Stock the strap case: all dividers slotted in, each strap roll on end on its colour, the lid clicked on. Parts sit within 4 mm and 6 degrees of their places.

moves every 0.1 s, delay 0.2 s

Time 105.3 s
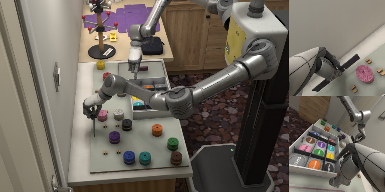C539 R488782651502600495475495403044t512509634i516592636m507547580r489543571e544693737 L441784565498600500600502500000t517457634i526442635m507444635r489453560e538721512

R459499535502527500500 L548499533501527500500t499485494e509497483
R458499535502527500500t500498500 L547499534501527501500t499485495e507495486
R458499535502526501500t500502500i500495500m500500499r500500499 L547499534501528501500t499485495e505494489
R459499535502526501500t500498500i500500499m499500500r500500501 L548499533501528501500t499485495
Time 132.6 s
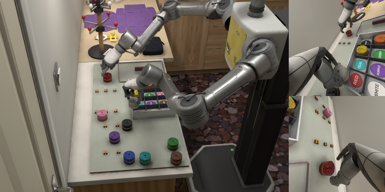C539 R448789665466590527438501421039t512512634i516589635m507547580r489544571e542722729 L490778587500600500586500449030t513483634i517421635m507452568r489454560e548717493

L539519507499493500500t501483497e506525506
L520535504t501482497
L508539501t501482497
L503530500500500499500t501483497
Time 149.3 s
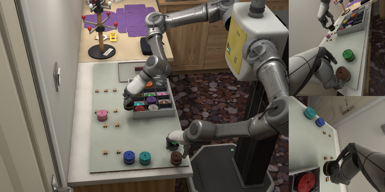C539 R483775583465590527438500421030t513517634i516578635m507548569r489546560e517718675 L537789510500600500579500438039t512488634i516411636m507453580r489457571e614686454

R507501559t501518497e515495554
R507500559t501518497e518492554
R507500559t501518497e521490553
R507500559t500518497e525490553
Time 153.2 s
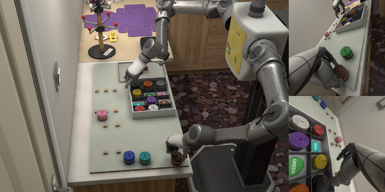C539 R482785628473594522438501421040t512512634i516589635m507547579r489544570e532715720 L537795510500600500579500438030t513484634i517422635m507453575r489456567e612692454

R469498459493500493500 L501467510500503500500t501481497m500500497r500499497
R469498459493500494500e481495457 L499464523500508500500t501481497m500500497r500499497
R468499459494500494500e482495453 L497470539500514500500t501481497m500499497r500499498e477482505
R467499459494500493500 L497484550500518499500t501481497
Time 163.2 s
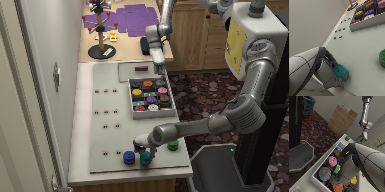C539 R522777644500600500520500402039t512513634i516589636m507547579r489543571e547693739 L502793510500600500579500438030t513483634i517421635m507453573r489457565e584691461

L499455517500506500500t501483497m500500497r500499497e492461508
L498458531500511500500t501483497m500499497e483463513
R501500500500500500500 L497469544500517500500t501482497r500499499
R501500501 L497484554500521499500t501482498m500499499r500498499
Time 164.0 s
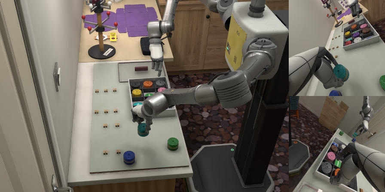C539 R521777650500600500505500400039t512513634i516589636m507547580r489543571e554690745 L499772536500600500553500415030t513483634i517421635m507452568r489453560e572672470

L496499559500523500500t501483497e462516529
L496499558500522500500t501483497e463520531
L496499557500522500500t501483497e464519535
L496499557501522500500t501482497e465521538
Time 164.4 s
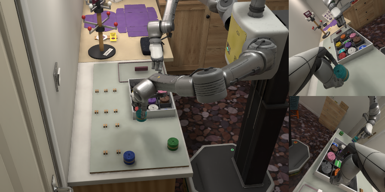C539 R521776650500600500505500400039t512513634i516589636m507547580r489543571e554690745 L497772560500600499523499403030t513483634i517421635m507452568r489453560e556676481

L496499558501522500500t501482497e465522543
L495499558501522500500t501482497e468522546
L495499558500522500500t501482497
R501499499 L496505553500521501500t501482497
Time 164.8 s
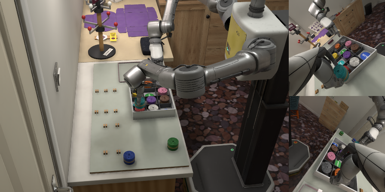C539 R521776650500600500505500400039t512513634i516589636m507547580r489543571e554690745 L495772584501600500491500400030t513483634i517421635m507452568r489453560e542684496

L497516546501518501500t501482497
L499530532501512500500t501482497e486532540
L500540516500506500500t501482497e493531528
L501541503500502501500t501482497e498528516
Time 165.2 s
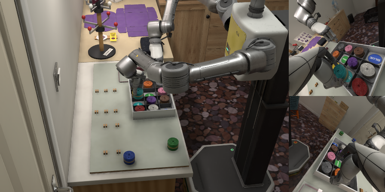C539 R521777650500600500505500400039t512513634i516589636m507547580r489543571e554691745 L493777605501600500464500407030t513483634i517421635m507452568r489453560e531694516

L501535498t501482497
L501521498t501482497
Lt501482497
L501500499t501482497
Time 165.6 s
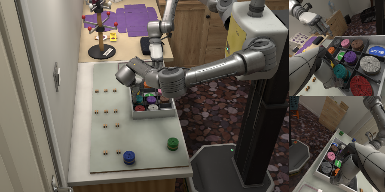C539 R521776650500600500505500400039t512513634i516589636m507547580r489543571e554690745 L493793607501600500461500408030t513483634i517421635m507452568r489453560e530705524

Lt501482497
L501499499t501482497
Lt501482497
Lt501482497
R502499498 L502499498t501482497
R502499497 L502498497t502482497
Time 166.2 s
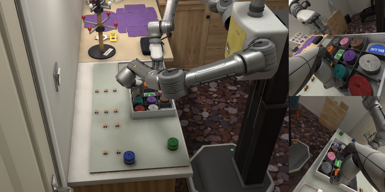C539 R521777650500600500505500400039t512513634i516589636m507547580r489543571e554690745 L493794608500600500461500408030t513483634i517421635m507452568r489453560e530707524

Lt502482497
Lt502482497
Lt502482497
R501499498 L501500500t501486498i501514497
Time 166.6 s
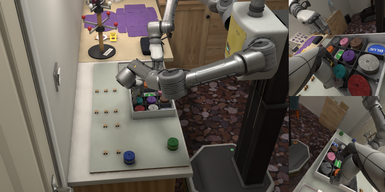C539 R521777649500600500505500400039t512513634i516589636m507547580r489543571e554691745 L493794607500600500461500408030t513483634i517421635m507452568r489453560e530707524

R502500489500502500500 Lt500495499i500505499
R504501476500504500500 L501501500t500501500i500499500
R506501462500507500500 L501501499
R507502452500508501500
R508502446500509501500 Lt500501500i501500500
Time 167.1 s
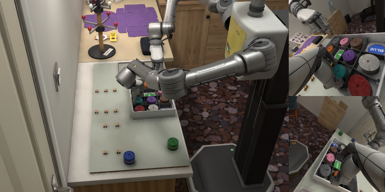C539 R521777645501600500503500400039t512513634i516589636m507547580r489543571e552693743 L493794607500600500461500408032t513484634i516420635m507452568r489453560e530707524

R509502445499510501500 L501498499t499503500i500498500
R509502445499510501500 L501490499t499507500i500492500m500501503r500501503
R508502445499509501500 L501481498t499508500i500491500m500501506r500501505
R508502445500509501500e476538454 L501477491501497500500m500500506r500501506e501486490
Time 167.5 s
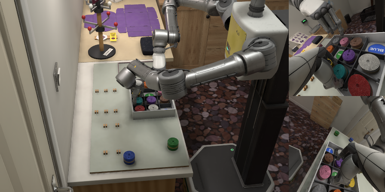C539 R524778625501600501490501400039t512513634i516589636m507547580r489543571e542708733 L493794607500600500461500408033t513484634i517418635m507452568r489453560e530707524

R508502445500510501500 L500480482502493498500t500499500i500499500m500500507r500501506e504487482
R508503445500510500500 L498485466503487497500m500500506r500501505e511492467
R508503445500509500500 L496491452504483496500t500497500m500500505r500502504e518497456
R508503445500509501500 L496495444505480494500t500498500r500502503e523500452
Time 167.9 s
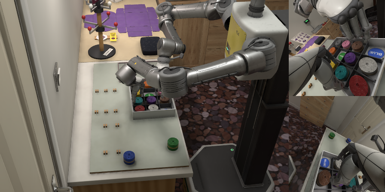C539 R526779602500600500477501403039t512513634i516589636m507547580r489543571e532724715 L493787604501600501465501406044t512491634i517410635m507453575r489454567e531702519

R508502445500509501500 L496498443505479494500e524502456
R508502446500509501500 L496499444504479493500e525502460
R509502447499509501500 L496500445504479493500e525503464
R508502448499510501500 L495500445503479493500e525502468
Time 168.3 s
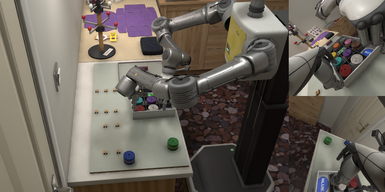C539 R529780580501600501464501407039t512513634i516589636m507547580r489543571e527736691 L491784583507599508492509401040t512488634i517411635m507453580r489457571e540700500

R508502448500510501500 L495499445503479493500e525502471
R508503448500509501500 L495499446503480492500e521501477
R508504448500509501500 L496500446502480491500
R507506450499509501500 L495500446502480491500
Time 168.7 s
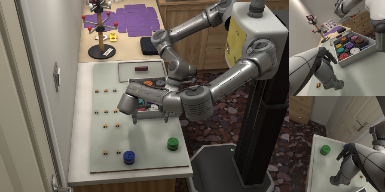C539 R532781558501600500452501413039t512513634i516589636m507547580r489543571e527742667 L488784561513598517523513404040t512488634i517411635m507453580r489457571e551700485

R506508454499508501500 L495499446502480491500
R505513466499506501500 L495499446501480490500e514500488
R503515480499504501500e510504479 L496500447500480490500e510497492
R502512493 L495501449500481490500e508499494
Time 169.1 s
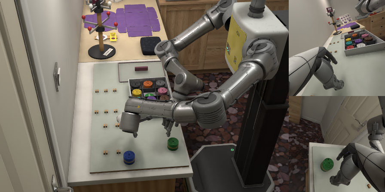C539 R534784537501600500441501419039t512513634i516589636m507547580r489543571e532745644 L486785538519595525551512415040t512488634i517411635m507453580r489457571e560700476

L496504452500483490500e505504497
R500501502500500500500 L497509463500487492500e500509501
R500499501 L498512476500491495500e498511503
L500510489e496509504
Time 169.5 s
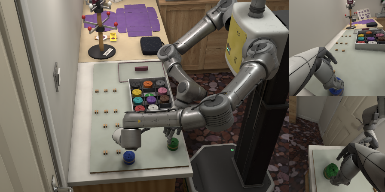C539 R535789531500600500438500421039t512513634i516589636m507547580r489543571e535747639 L484786516525591532573504432040t512488634i517411635m507453580r489457571e564699473

L501503497499499499500
L501499501499500500500
L501498502
hold
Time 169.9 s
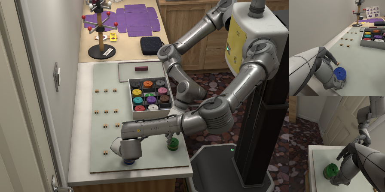C539 R535789531500600500438500421039t512513634i516589636m507547580r489543571e535746639 L484790509527590535579500438040t512488634i517411635m507453580r489457571e564701473

hold
R501499502 L501498502
R501499503 L500498503
L501498503
R500499502
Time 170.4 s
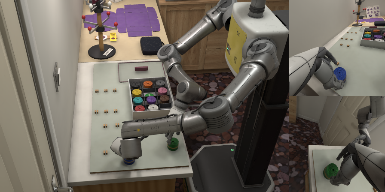C539 R535789531500600500438500421039t512513634i516589636m507547580r489543571e535746639 L484789509527590534579500438040t512488634i517411635m507453580r489457571e564701473

hold
hold
R501506501t500501500i500497500
R501512502t500503500i500495500
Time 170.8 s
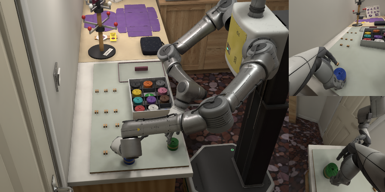C539 R535789531500600500438500421039t512513634i516589636m507547580r489543571e534747639 L484789510527590534579500438040t512488634i517411635m507453580r489457571e564701473

R501514502i500495500
R500512501i500495500
R500507501t500502500i500495500
R501502501t500502500i500495500
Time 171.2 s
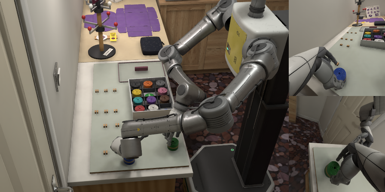C539 R535794532500600500438500421034t513515634i516584636m507547580r489543571e536748640 L484789510527590534579500438040t512488634i517411635m507453580r489457571e564701473

Rt500498500i500499500
Rt500505500i501494499m500500499r500500499
Rt501512499i502487498m500500497r500500497
Rt501517497i502482496m500500496
Rt501516497r500500497
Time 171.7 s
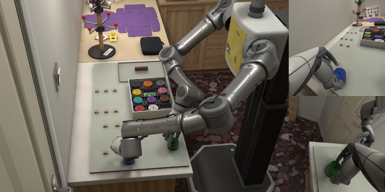C539 R535795532500600500438500421033t513515634i516581636m507547580r489543571e536749640 L484789510527590534579500438040t512488634i517411635m507453580r489457571e564701473

R501498501t501518497i502482496m500500497r500500497
R501494501t501518497m500500497r500500497
R501489501t501518497m500500497r500500497
R501480501t501518497m500500497r500501497
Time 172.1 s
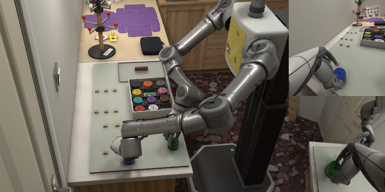C539 R535795532500600500438500421030t513517634i516579635m507547576r489543567e536749640 L484789510527590534579500438040t512488634i517411635m507453580r489457571e564701473

R500472504t501518497m500500497r500501497
R497466514t501518497m500500497r500501497e486485509
R493465527t501518497m500500497r500501498e483485521
R489476541t501518497m500501497r500501498e484491535
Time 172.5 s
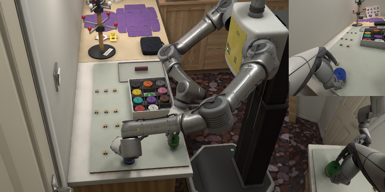C539 R535788532500600500438500421030t513517634i517579635m507547572r489544563e534747640 L484789510527590534579500438040t512488634i517411635m507453580r489457571e564701473

R487489550t501518497r500501499e488497546
R485497555t501518497r500502499e492500553
R485499555t501518497e495499554
R486500554t501518497e498497554
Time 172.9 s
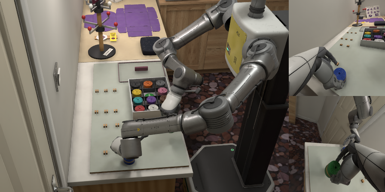C539 R531778546500600500438500421030t513517634i517579635m507548568r489545561e528743653 L484789510527590534579500438040t512488634i517411635m507453580r489457571e564701473

R486500554t501518497e500496555
R486500555t501518497e503494556
R486500555t501518497e506492556
R485499555t501518497e509489556
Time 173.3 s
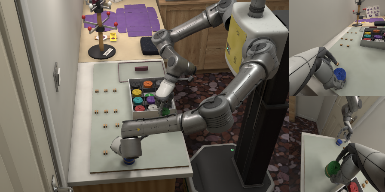C539 R524778568500600500438499421030t513517634i517579635m507548568r489547560e528743676 L484789510527590534579500438040t512488634i517411635m507453580r489457571e564701473

R486500554t502518497e511486555
R486500553t502518497
R486500553t502518497
R485499554t502518497
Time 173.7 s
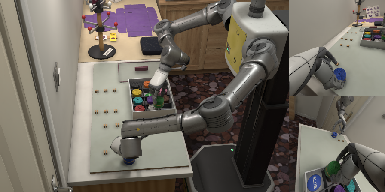C539 R518778591500600500438500421030t513517634i517579635m507548568r489547560e531739699 L484789510527590534579500438040t512488634i517411635m507453580r489457571e564701473

R485499554t502518497
R486501553t502518497i501482496
R488507549t502518497
R492521532e518495522
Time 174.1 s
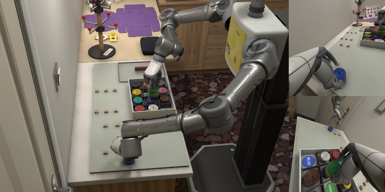C539 R512778612500600500438500421030t513517634i517579635m507548568r489547560e540731721 L484789510527590534579500438040t512488634i517411635m507453580r489457571e564701473

R497534514t502518497e512512506
R500535502t502518497e507519497
R501526500t502518497
R501514500t502518497
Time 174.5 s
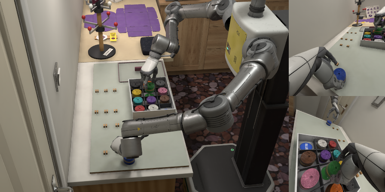C539 R508786626500600500438500421030t513517634i516579635m507548568r489547560e548729731 L484789510527590534579500438040t512488634i517411635m507453580r489457571e564701473

Rt502518497
Rt502518497
Rt502518497
R501499500t501513499i502486498 L501500501t500501500i500502500
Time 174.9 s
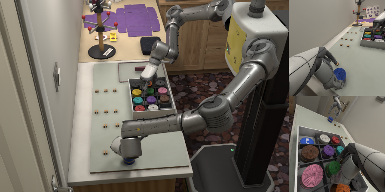C539 R508794626500600500438500421030t513517634i516579635m507548568r489547560e550734731 L484789510527590534579500438040t512488634i517411635m507453580r489457571e564701473

R501500499t500505500i500495500 L501505501t500497500i499505500
R502501498t500499500i500501500 L501511501
L501513501i500505500
L501512501t500498500i500505500
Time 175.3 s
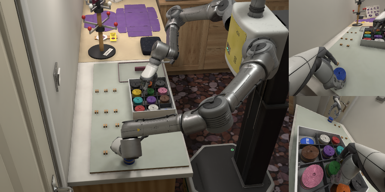C539 R508794626500600500438500421032t513516634i515579636m507548568r489547560e550734730 L484791510527590534579500438037t512487634i516414635m507453580r489457571e564702473

Rt500499500i500501500 L502507501i500505500
R501497501t500498500i500503500 L502502500t500498500i500505500
R501489501t499494500i500508500m500499504r500498503 Lt500497500i501500500
R501481500t499496500m500498507r500497507 Lt500499500i501503500
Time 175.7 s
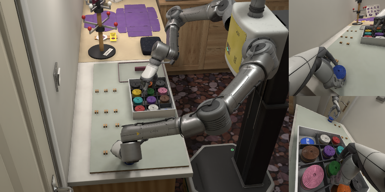C539 R508794626500600500438500421034t513514634i515581635m507548568r489547560e550734730 L484795510527590534579500438033t513484634i516419635m507453580r489457571e563706475

R501478500t500499500i501505500m500498508r500497507 Lt500492499i501510498m500500498r500499498
R501480500t500502500m500500507r500499506 Lt501486498i501517497m500500496r500500497
R500488501m500501505r500500504 L501499501t501484497i502518496r500500497
Rr500500503 Lt501482497i502518496m500500497r500500497
